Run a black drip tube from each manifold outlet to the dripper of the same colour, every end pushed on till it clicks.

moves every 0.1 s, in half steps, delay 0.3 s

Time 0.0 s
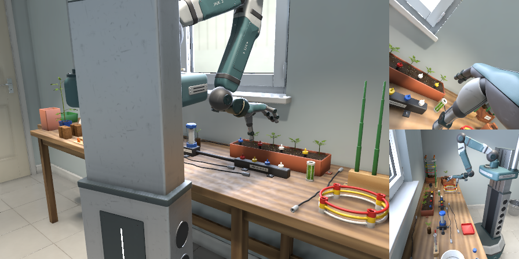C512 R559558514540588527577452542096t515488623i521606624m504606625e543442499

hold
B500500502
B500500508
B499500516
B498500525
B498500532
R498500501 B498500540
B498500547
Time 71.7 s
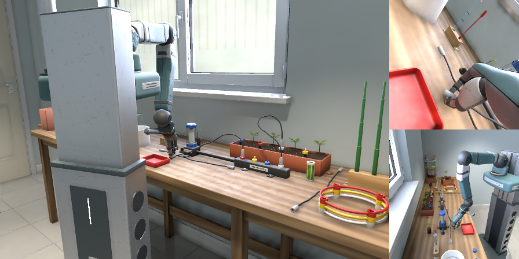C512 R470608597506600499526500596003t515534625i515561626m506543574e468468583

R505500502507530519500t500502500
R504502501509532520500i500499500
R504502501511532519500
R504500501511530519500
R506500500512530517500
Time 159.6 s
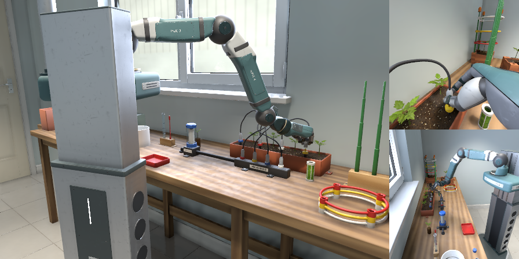C512 R611582544540573555587487453001t518535624i516557625m506545563e522471519

R500518500
hold
R498510501t498521492i504479491
R498510501
hold
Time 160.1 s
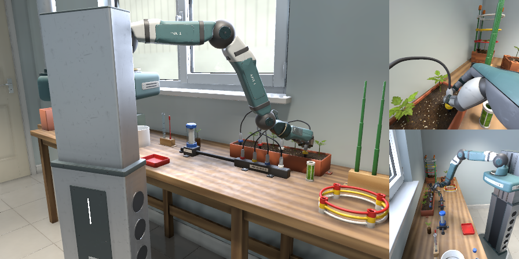C512 R611584544541573555587487453001t520535624i516557626m506545563e523475519

Rt498516494i503483493
R500504500t499505498i501494498
R500500500t500499500i500501500
R502496499501502502500t500497500i500503500
R503490501504502505500t500496500i499504500
R504480501507504508500
R504476501508506510500i500503500m500500501
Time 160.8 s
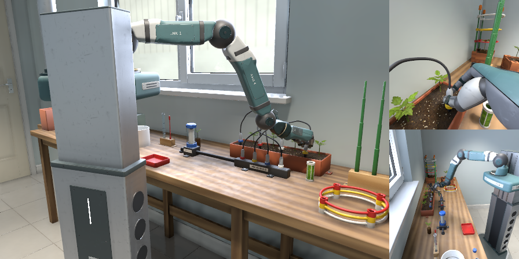C512 R611584544540573555587487453003t520534624i516560626m506545563e523475519

R504482501t498499500m500500502
Rt497500501m500499507
Rt497500501m500499504
Rt497500500m500499507
Rm500500505
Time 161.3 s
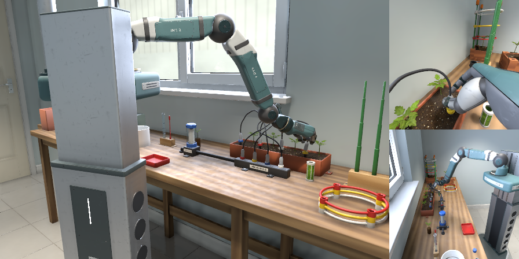C512 R612580545538573557586495449009t519531624i516564626m506545564e522470519

R496500501m500500505
R494500502t499505500i500494500m500500503
Rt500504500
R499500503t500504500i500494500
R499500503t500504500i500495500
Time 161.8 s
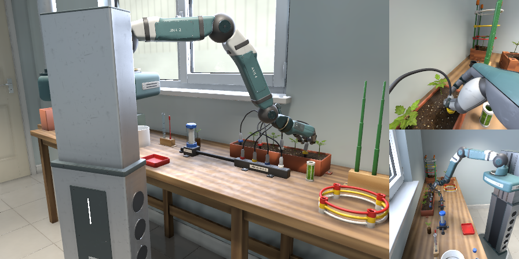C512 R612580545538573557586495450008t515531624i516564626m507543572e522470519

Rt500504500i500499499
Rt500504500
R500502500t500504499i501492498
R500502500t501512495i503482494m500500498
Rt502521490i505473489m500500497
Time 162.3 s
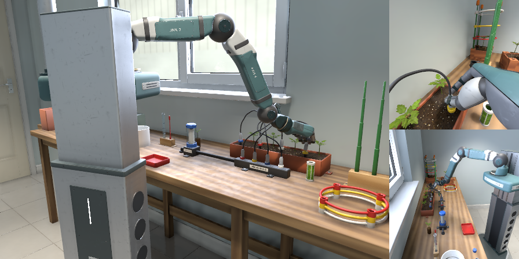C512 R612580545538573557586495450000t515536625i516559626m507543574e522469519

Rt503525489i506472487m500500497
Rm500500497
Ri505474488m500500497
R497506499m500500497
R496512495m500500497
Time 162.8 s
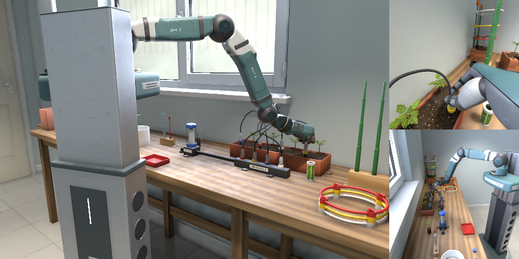C512 R612580545538573557586495450000t516537624i516555625m507543571e522470519

R496520495
R497528499i505474487m500500497
R496532501
R496534501m500500497
R497530499
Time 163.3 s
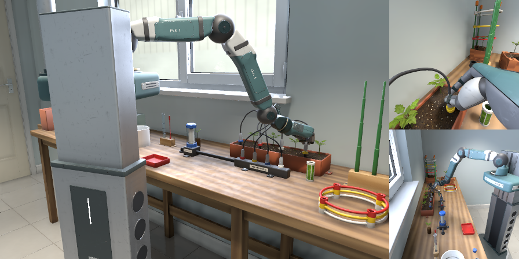C512 R612581544539572557586494449000t517537624i517555626m507544567e522470519

R497530499499500504500
Rm500501499
hold
R498528501
R498520501
R498512501
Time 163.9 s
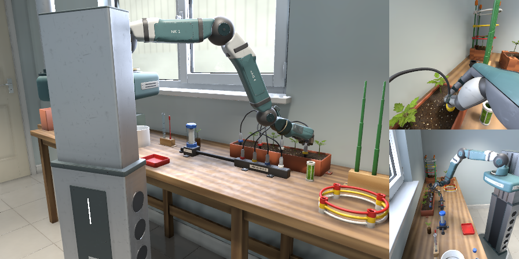C512 R611582544539572557586493449000t518536624i517555625m507544564e522472519

R499504503t500518493i503483492m500500502
R498498501t498502498i500499498m500499507
R498498501t498491500i498511500m500499506
Rt498489500i497512500m500499508
Rt499489500i498513500m500500502
Rt499495500i499506500m500500502
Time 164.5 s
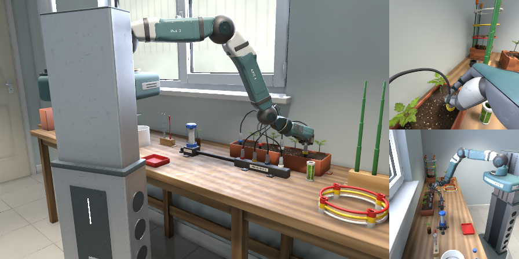C512 R611582545538573557586495449000t517536624i518555625m507544566e522471519

Rt500499500i500501500m499500502
hold
R499498498
R492490488500502500500t500501500
R482482474500504500500
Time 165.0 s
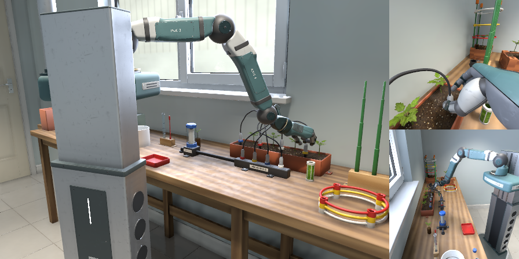C512 R611581545538573557586495449015t515525624i515568625m506543573e522470519

R473472461500506500500
R467468450500508500500
R463464437500510500500
R459464426500512500500t500493500i500506500
R456464420500514500500t500484500i500515500
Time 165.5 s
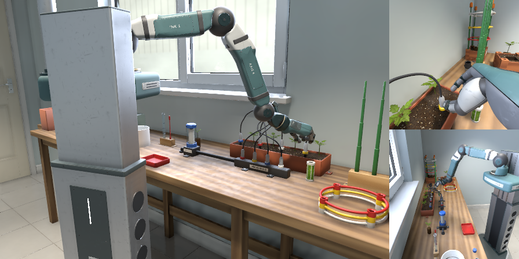C512 R607577538540573556584495446014t515526624i515568625m506543574e522465517

R456466418500514500500
R456466418500514500500t500490500
R457466422500514500500
R463470432500512500500
R470474441501512502500
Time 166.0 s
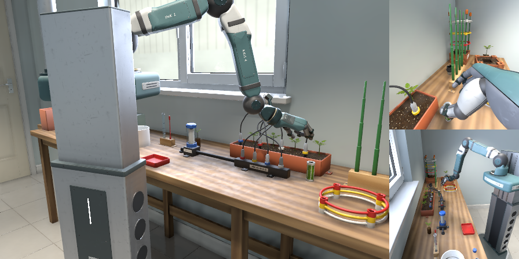C512 R597568519546573551578495438032t515514624i515580625m506543574e519451507

R477480453501510502500
R484486467500506500500
R491494482
hold
hold
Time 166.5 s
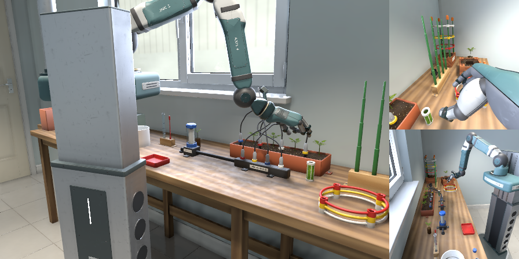C512 R587560501551573546570495429038t515510624i515583625m506543574e515441498

R500500500500500500500
hold
hold
hold
hold
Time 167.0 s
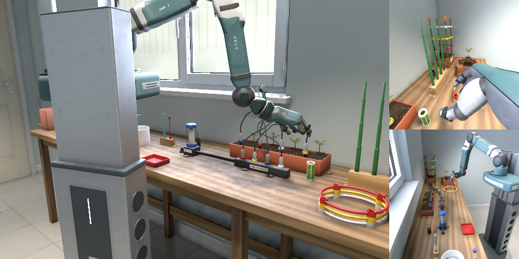C512 R587559500552573545569495428038t515510624i515583625m506543574e514440497

hold
hold
hold
hold
hold
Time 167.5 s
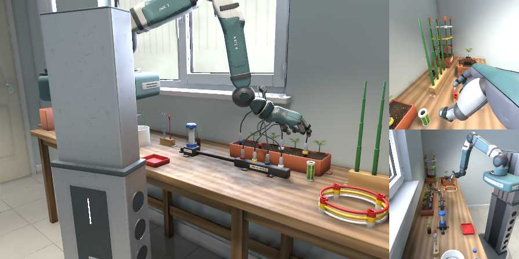C512 R587559500552573545569495428038t515510624i515583625m506543574e514440497

done
